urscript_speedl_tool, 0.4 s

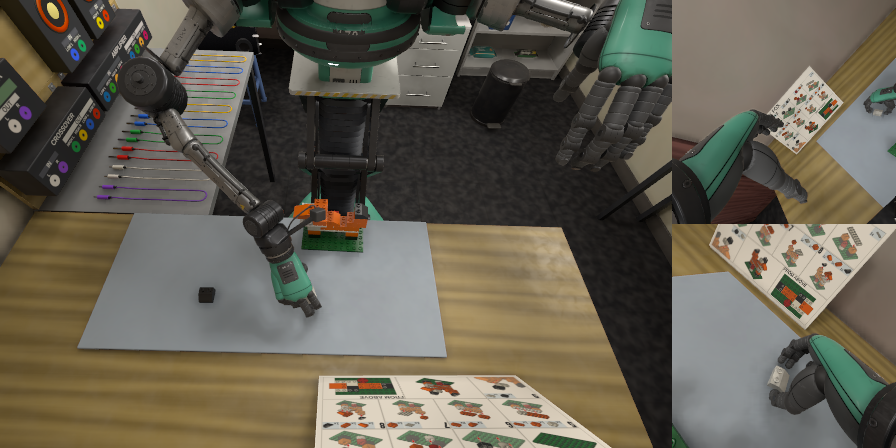R -40 706 247, 19 98 6, 32 -1 -95, 43, tips 15 18 124, 24 76 125, 6 76 125, -10 40 66, -22 39 59. L 288 254 307, 0 100 0, 28 0 96, 96, tips 15 12 123, 21 -106 124, 4 -106 125, -13 -107 122, -28 -104 102. Base. Camera 739, 2 85 53, 100 -3 0

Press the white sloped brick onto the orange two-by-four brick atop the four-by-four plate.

speedl(in_tool([-0.002, 0.001, 0.014, 0.00, 0.00, 0.00]), a=5) # right
rq_move(142) # right
set_thumb([0.000, 0.000, 0.000]) # right
set_index([0.000, 0.000, 0.000]) # right
set_middle([0.000, 0.000, 0.000]) # right
set_ring([0.000, 0.000, 0.000]) # right
set_little([0.000, 0.000, 0.000]) # right
speedl(in_tool([0.000, 0.000, 0.000, 0.00, 0.00, 0.00]), a=5) # left
rq_move(0) # left
set_thumb([0.000, 0.000, 0.000]) # left
set_index([0.000, 0.000, 0.000]) # left
set_middle([0.000, 0.000, 0.000]) # left
set_ring([0.000, 0.000, 0.000]) # left
set_little([0.000, 0.000, 0.000]) # left
set_base([0.000, 0.000, 0.000])
